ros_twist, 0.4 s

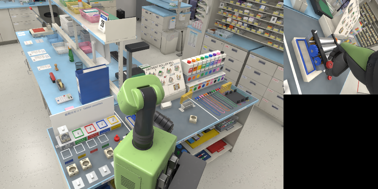R 398 -634 139, -29 -4 -96, 11 -99 0, 35, tips 15 22 124, 24 72 125, 6 72 125, -10 40 66. Base. Camera -155 406 1209, 39 -71 -58, -86 -51 5

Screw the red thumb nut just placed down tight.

twist: {linear: {x: 0.000, y: 0.000, z: 0.000}, angular: {x: 0.00, y: 0.00, z: 0.00}}
gripper: {position: 0.006}
thumb: {thumb_x: 0.003, thumb_y: 0.021, thumb_z: -0.004}
index: {index_x: -0.002, index_y: -0.011, index_z: -0.001}
middle: {middle_x: 0.000, middle_y: -0.010, middle_z: -0.002}
ring: {ring_x: 0.000, ring_y: 0.000, ring_z: -0.003}
cmd_vel: {linear: {x: 0.000, y: 0.000}, angular: {z: 0.000}}
